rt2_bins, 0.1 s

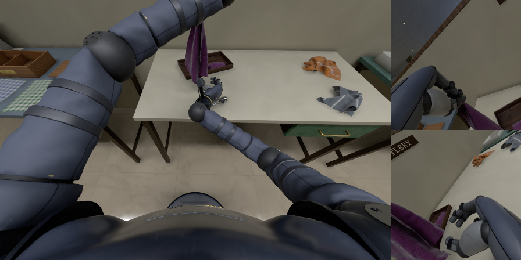R 649 -63 1004, 95 25 -21, 25 -97 0, 26, tips 15 26 124, 23 67 126, 6 67 125, -10 40 66, -21 39 60. L 765 -16 1236, 58 20 -79, -75 -26 -61, 0, tips 14 -44 124, 25 -47 124, 7 -52 127, -10 -43 56, -22 -42 51. Base. Head 0 57. Camera 120 0 1402, 54 0 -84, 0 -100 0

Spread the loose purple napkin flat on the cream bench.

0 128 128 128 128 128 128 185 128 128 128 128 128 128 128 128 128 128 128 128 128 128 128 128 128 128 128 128 128 255 128 128 128 128 128 128 128 128 128 128 128 128 128 128 128 128 128 128 128 128
